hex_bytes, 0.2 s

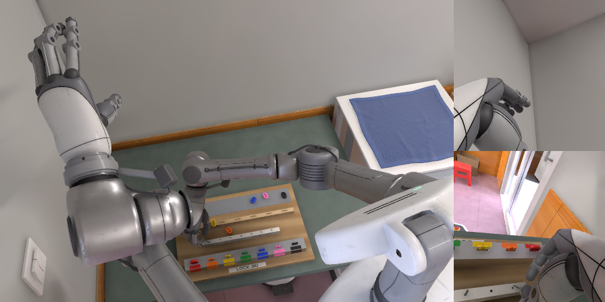R -160 1189 676, 16 99 -7, -42 0 -91, 1, tips 18 38 122, 19 63 124, 7 47 80, -11 43 72. L -214 383 493, -4 17 99, 37 92 -14, 104, tips 9 10 133, 25 -112 135, 6 -113 135, -11 -113 131. Base. Camera 1235, -6 76 65, 100 8 0

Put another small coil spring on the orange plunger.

8238028238078027C0FE87FF8237ED8077E07E78008008008008077F3800800800800800800000800800800800800800800800800800800800800800800
